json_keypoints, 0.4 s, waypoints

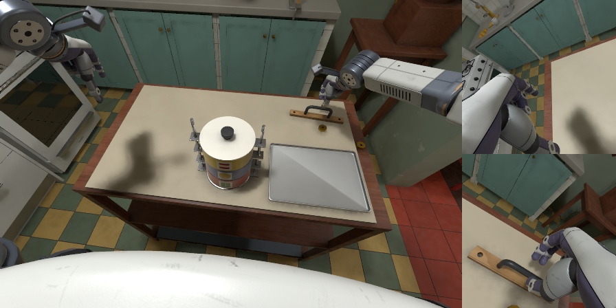R 737 -261 98, 0 0 -100, 100 -10 0, 28, tips 15 26 124, 23 68 126, 6 68 125, -10 40 66, -22 39 60. L 500 388 285, 0 0 -100, -92 -40 0, 59, tips 15 4 124, 15 -97 126, 6 -44 74, -10 -40 66, -22 -39 60. Base. Head 7 56. Camera 121 9 602, 56 7 -83, 13 -99 0
{"right": {"points": [737.7, -260.8, 218.5, 713.7, -258.5, 98.5, 761.1, -263.1, 98.4], "thumb": [15.2, 25.6, 124.5], "index": [23.5, 68.4, 125.6], "middle": [6.4, 68.2, 125.0], "ring": [-9.8, 40.2, 66.2], "little": [-21.7, 39.1, 59.8]}, "left": {"points": [500.2, 388.5, 405.4, 464.1, 372.3, 285.4, 536.6, 403.9, 285.4], "thumb": [14.9, 3.7, 124.3], "index": [15.0, -97.2, 125.6], "middle": [6.1, -43.6, 74.3], "ring": [-10.2, -39.9, 65.9], "little": [-21.5, -39.3, 59.6]}, "base": [0.0, 0.0, 0.000], "head": [0.126, 0.977]}

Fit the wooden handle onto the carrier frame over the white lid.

{"right": {"points": [737.0, -260.1, 188.9, 713.2, -257.6, 68.9, 760.8, -262.7, 68.9], "thumb": [15.3, 25.3, 124.5], "index": [23.5, 68.3, 125.6], "middle": [6.2, 68.0, 124.6], "ring": [-9.8, 40.2, 66.3], "little": [-21.5, 39.1, 59.9]}, "left": {"points": [499.9, 388.8, 405.7, 463.7, 372.5, 285.7, 536.4, 404.1, 285.7], "middle": [6.1, -43.6, 74.4], "ring": [-10.3, -39.8, 65.7], "little": [-20.8, -39.5, 59.1]}, "head": [0.129, 0.976]}
